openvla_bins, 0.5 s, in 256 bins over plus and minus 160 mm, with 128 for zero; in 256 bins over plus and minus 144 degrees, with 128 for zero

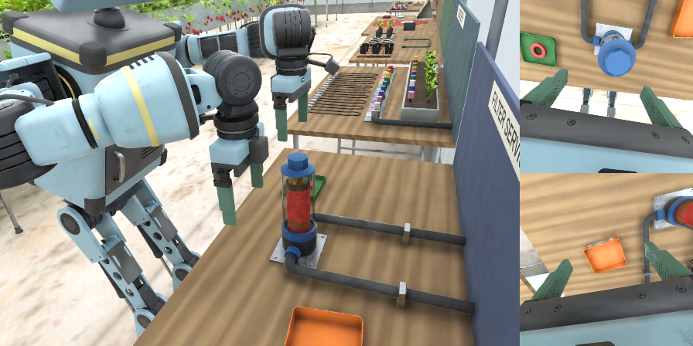R -27 43 640, 7 88 47, 36 -47 81, 110. L 76 -107 844, 6 87 48, -45 45 -77, 110. Base. Camera 648, -7 -88 -47

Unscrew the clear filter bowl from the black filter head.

128 128 128 128 128 128 255 135 144 126 129 145 137 255 128 128 128
